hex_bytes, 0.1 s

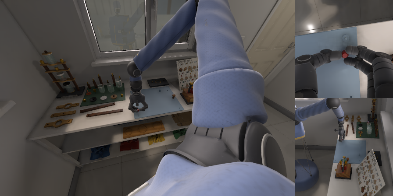R -72 601 526, 0 100 0, -100 0 -1, 5, tips 0 -16 158, 15 12 159, -15 11 159. Base. Camera 626, 0 66 75, 100 0 0

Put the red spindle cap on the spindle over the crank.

7B970678A801802743FFF800800800800800800800800800800800800
